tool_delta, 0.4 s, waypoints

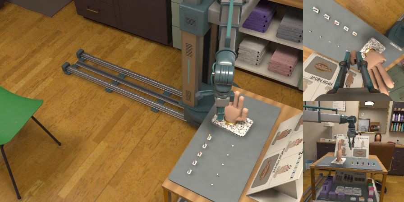R 205 1203 976, -1 100 -4, -2 4 100, 16. Base. Camera 2165, -5 75 66, 100 7 0

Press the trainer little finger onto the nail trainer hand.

R483574477499500554484 B500500500
